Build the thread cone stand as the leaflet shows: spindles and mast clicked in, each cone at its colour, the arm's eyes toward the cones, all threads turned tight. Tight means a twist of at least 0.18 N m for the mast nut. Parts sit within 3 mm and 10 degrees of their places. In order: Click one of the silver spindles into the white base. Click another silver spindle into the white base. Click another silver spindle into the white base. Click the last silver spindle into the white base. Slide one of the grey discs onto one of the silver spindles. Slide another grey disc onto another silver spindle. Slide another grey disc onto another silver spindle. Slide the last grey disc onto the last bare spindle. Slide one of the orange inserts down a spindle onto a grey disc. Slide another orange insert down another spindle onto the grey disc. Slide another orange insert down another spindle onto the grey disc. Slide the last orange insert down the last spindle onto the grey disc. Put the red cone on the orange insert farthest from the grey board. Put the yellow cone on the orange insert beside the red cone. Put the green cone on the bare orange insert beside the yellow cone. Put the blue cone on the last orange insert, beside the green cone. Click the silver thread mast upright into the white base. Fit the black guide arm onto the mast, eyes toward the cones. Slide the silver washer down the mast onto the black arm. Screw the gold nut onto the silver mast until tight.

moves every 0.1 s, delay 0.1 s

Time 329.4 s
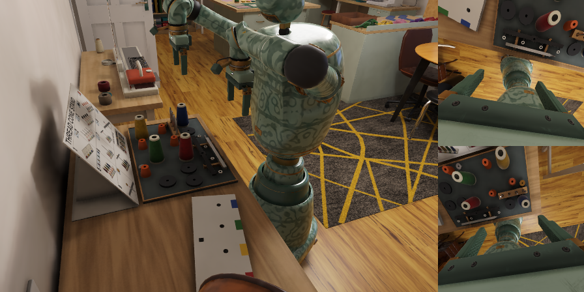C533 R470594531500600500465500594110e476553602 L522607475500600500466500594110e553552409

hold
B502495496
B506483486
B511471476
R497501505 L497499505 B513466472
B511470475
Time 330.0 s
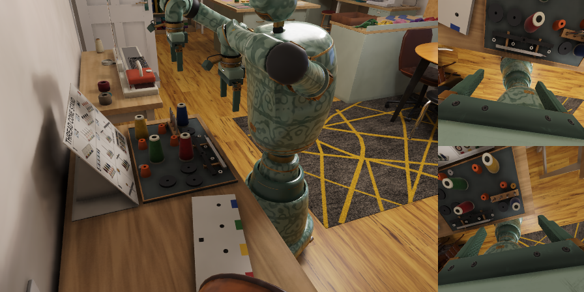C533 R464594543499600500470500595110e474553612 L513607485500600501471499596110e544552416

B506483486
hold
hold
hold
hold
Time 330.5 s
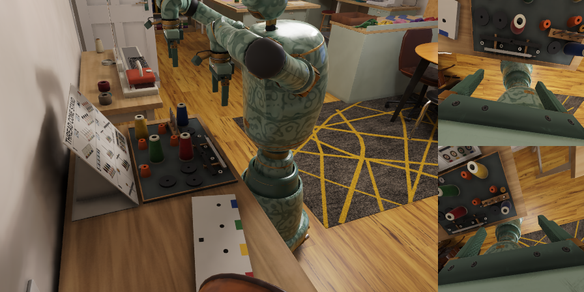C533 R461594552499600500473500596110e472553623 L508607492500600501474499597110e533552424

hold
hold
hold
hold
hold
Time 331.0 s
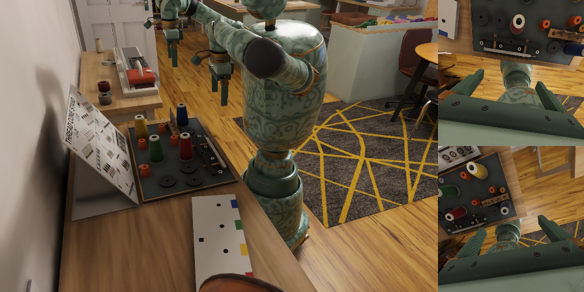C533 R460594553500600500473500596110e472553623 L507607493500600500474499597110e532552424

R501499512500502500500 L494492504500501500500
R502499525500504500500 L487487508500502500472
R501500536500505500500 L476499516500507500500
R501500540500506500500 L468516521500512500460
R501500540500507500500 L465527521500514500468
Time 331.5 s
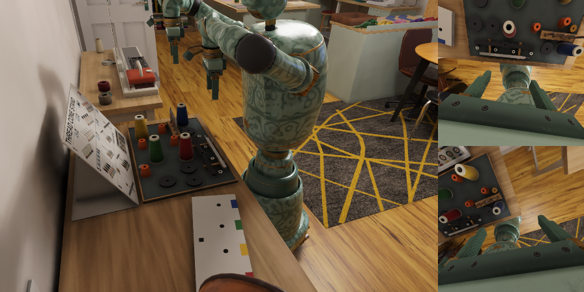C533 R461594562499600500478500597110e475554632 L502605496500600501479499598082e528551429

R501499540501507500500 L464530521500515501460
R502499541501506500500 L465531522500516501474
R502499541500506500500 L465531522500517501500
R501500541500506499500 L465531521500516501500
R501500541501507499500 L466531521500514501500e476535524
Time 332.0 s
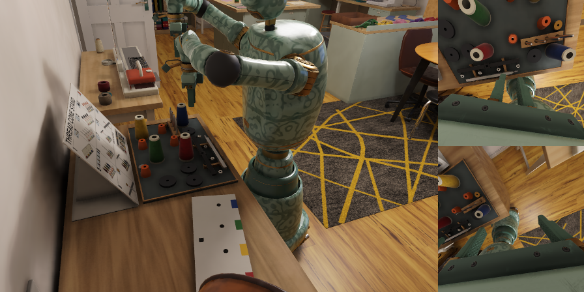C533 R462594586499600499491501600110e485558651 L480622510501600500511500599024e509564441

R502499540501507500500 L470529519500510501500
R502499540501506500500 L475525516500506501500
R502499540501506500500 L482519511
R501499538501506500500 L488514507
R501500530501505500500e520504513 L494508504
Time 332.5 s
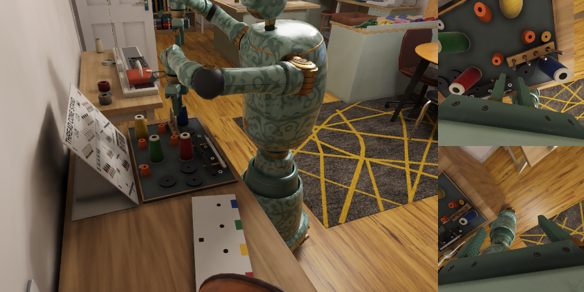C533 R462594608499600499503501600110e498565664 L466635518501600500524500597024e499578453

R501500522501504500500e520493509
R501498512e512492504
R501498504
hold
hold
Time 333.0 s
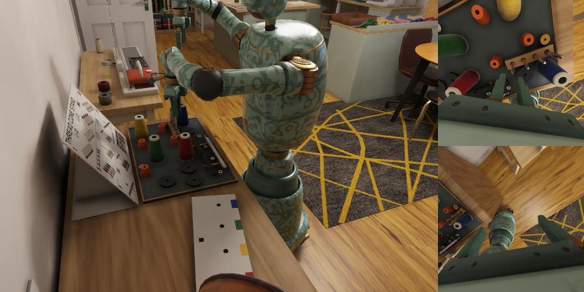C533 R463594616499600500508500600110e506565669 L465637519500600500524500597024e499580455

L500500500
hold
hold
R500500500 L498508502
L496517503
L497521502
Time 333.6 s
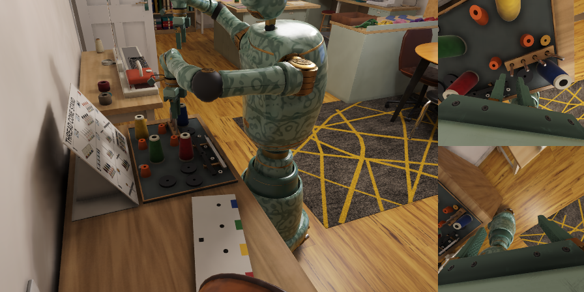C533 R463594616499600500508500600110e506565669 L464639519500600500524500597024e498581455

L499521501
L501519500
L501514500
L501507500
hold
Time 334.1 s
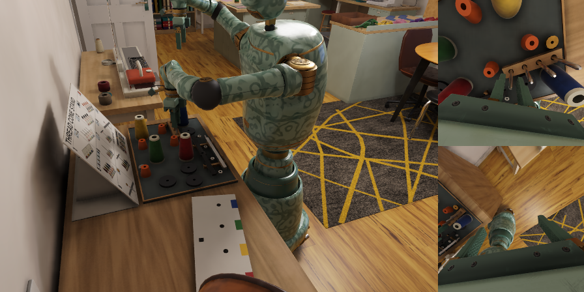C533 R462594616499600500508500600110e506565668 L464649520500600500524500597024e498588456

hold
L500500500500500500476
hold
hold
hold
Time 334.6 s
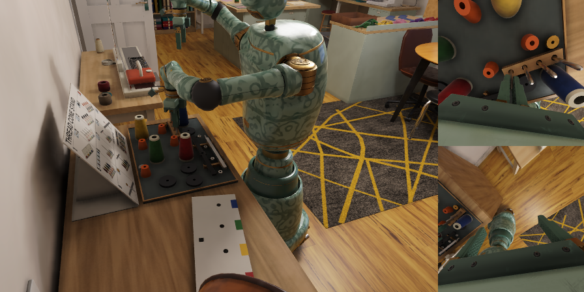C533 R462594616499600500508500600110e506565668 L464649520500600500524500597007e498589456

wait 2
L501487500
L501475497
L504466488
L507463478
L510465467500499500500
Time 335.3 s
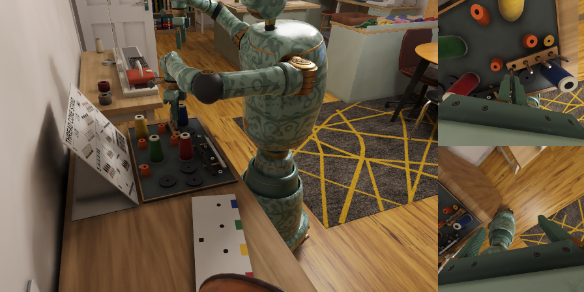C533 R462594616499600500508500600110e506565668 L465638516500600500524500597007e499582454

L512468461500498499500e521483466
L513470458500498499500
L514472457500498499500
L514475455500497499500
L515481453
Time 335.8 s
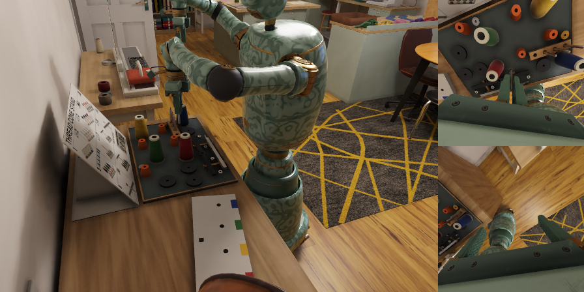C533 R462594616499600500508500600110e506565669 L470623497499600501521499598007e511572436

L515490451499497499500
L516497450499497500500
L516503450500497500500
L517506449500497499500
L517508449499497499500
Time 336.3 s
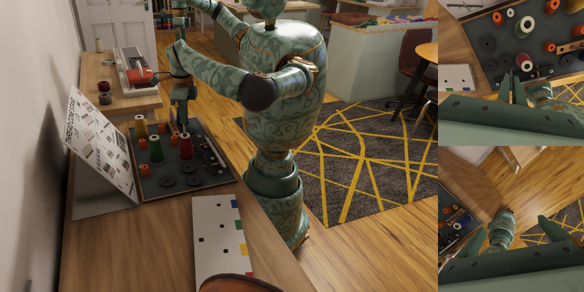C533 R462594616499600500508500600110e506565669 L478618471499600501516499599007e529571419

L516508450499497499500
L516508450499497499500
L516509450499497500500
L516509450500496500500
L516508450500496499500
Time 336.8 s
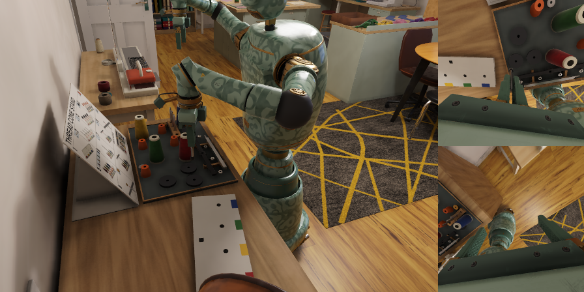C533 R462594616499600500508500600110e506565669 L486623443500600501510499599007e550577409

L516508450499497499500
L516508451499497500500
L517508451499497500500
L517508451499497500500
L516509451500497500500
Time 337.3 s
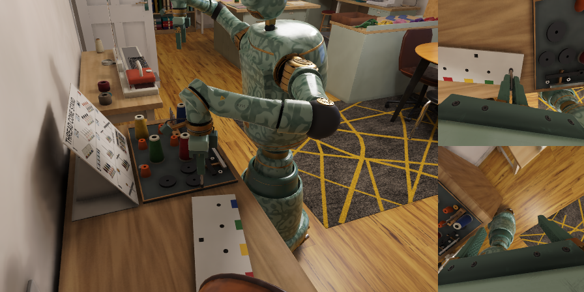C533 R463594616499600500508500600110e506565669 L494628416500600501504499600007e566582406

L515508451500497500500
L516508450499497500500
L516508451499497500500
L516508451499497500500
L515508452499497500500
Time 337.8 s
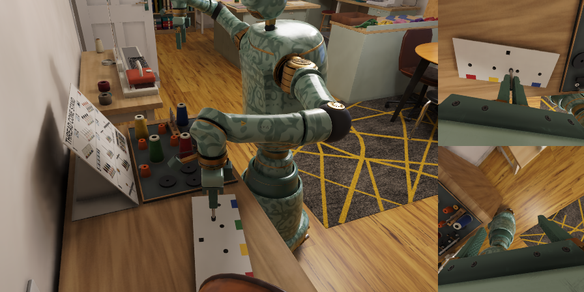C533 R463594616499600500508500600110e506565669 L503633386500600501498499600007e572584406

L514508452
L514508452499498500500
L513509457
L511511464499499500500
L508511475
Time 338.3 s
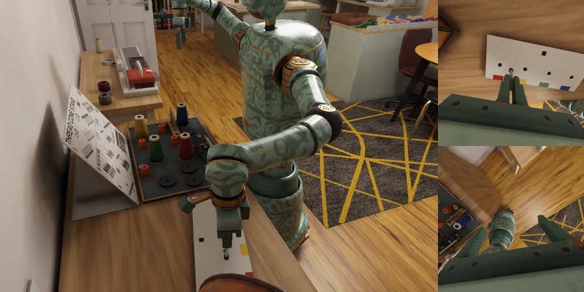C533 R463594616499600500508500600110e506565669 L511638360500600501494499600007e568586406

L504510484
L501506492
hold
hold
hold
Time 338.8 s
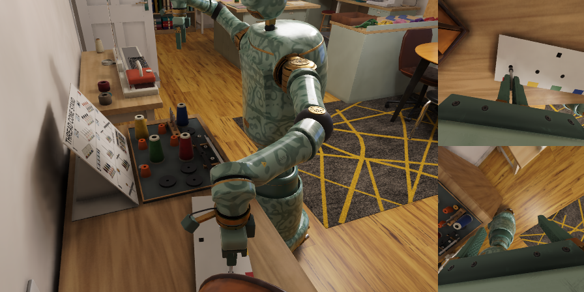C533 R462594616499600500508500600110e506565668 L512642354500600501494499600007e563587406

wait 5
L501501500500500501500
L501503499
L501504499499500502500
L500505500
L501505500
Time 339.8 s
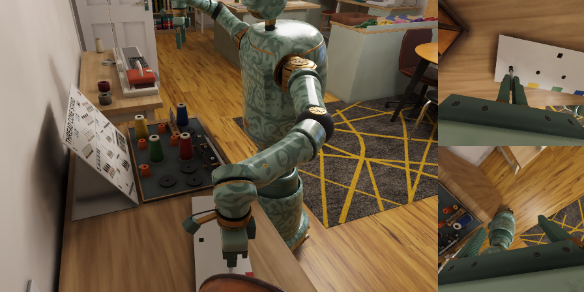C533 R462594616499600500508500600110e506565668 L512643354498600500494500600007e564587406

L501505500
L500505500
L500505500
L501505501
L501505501
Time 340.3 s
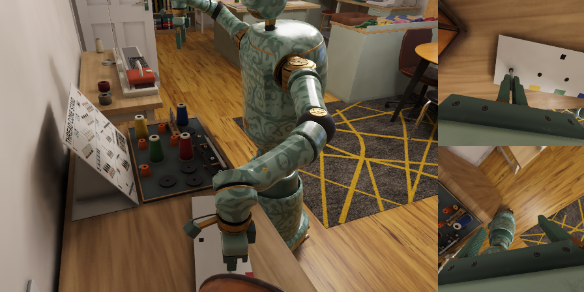C533 R462594616499600500508500600110e506565668 L512646354498600500494500600007e564588406

L500505500
L500505500
L500505500
L500505500
L500506500
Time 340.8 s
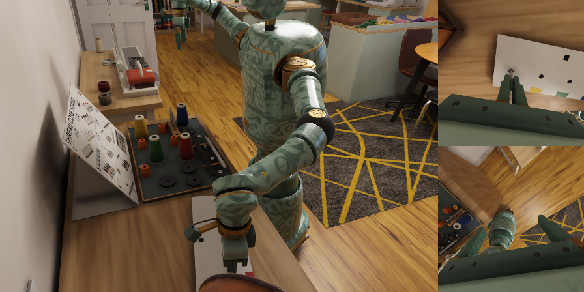C533 R462594616499600500508500600110e506565668 L512649354498600500494500600007e564589406

L500508500
L500511500
L500500500
hold
L500499500
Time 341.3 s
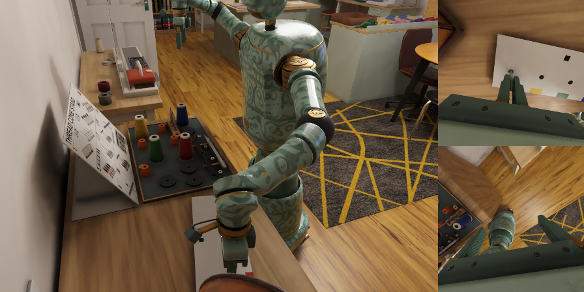C533 R463595616499600500508500600110e506565669 L512650354498600500494500600007e564590406

hold
hold
hold
L500498500
L500497500
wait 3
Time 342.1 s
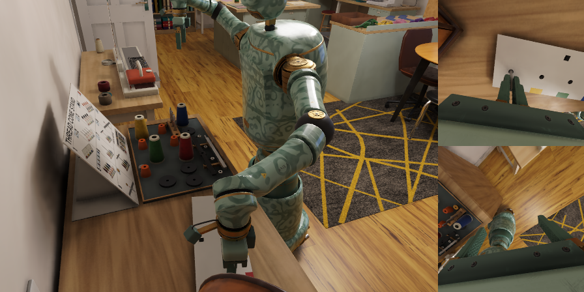C533 R462594616499600500508500600110e506565668 L512650354498600500494500600007e564590406

L500499501
hold
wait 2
L500499500500500500515
L501498500
L501497500
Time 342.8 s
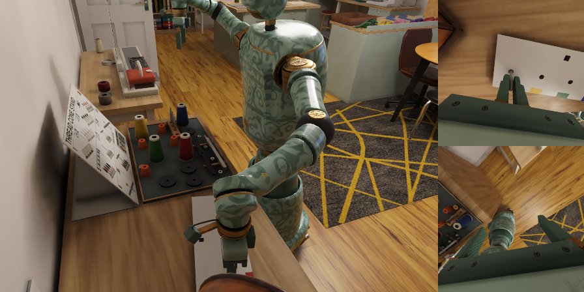C533 R463594616499600500508500600110e506565668 L512650354498600500494500600022e564590406

hold
L500495500
L500485501
L499473505
L497464513
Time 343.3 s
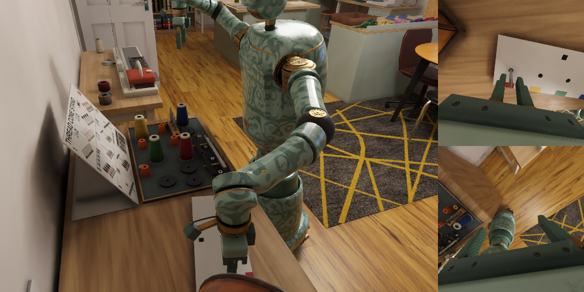C533 R462594616499600500508500600110e506565668 L512646354498600500494500600022e564589406

L493465523
L488479537500501499500
L485492547501503499500
L485498551501503500500
L484498552501502500500
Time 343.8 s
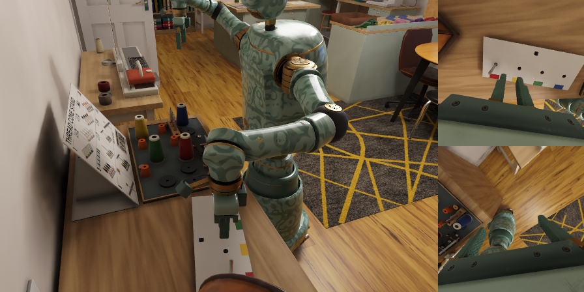C533 R463594616499600500508500600110e506565668 L507633370498600499496501600022e571585406

L484498552501503500500
L483498552501503500500
L483499552501503500500
L484498552501503500500
L484498552501503500500
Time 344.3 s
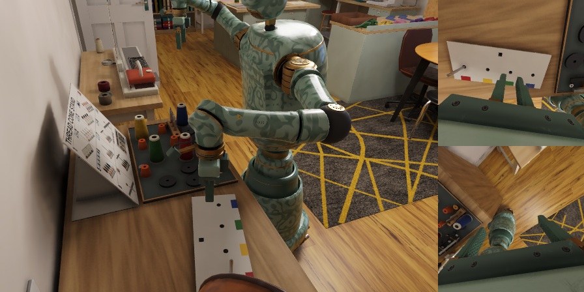C533 R462594616499600500508500600110e506565668 L499632398498600499501501600022e572585406

L483498553502503500500e481496500
L483498553502504499500
L484498552501504499500
L484498553501503500500
L484498552501503500503
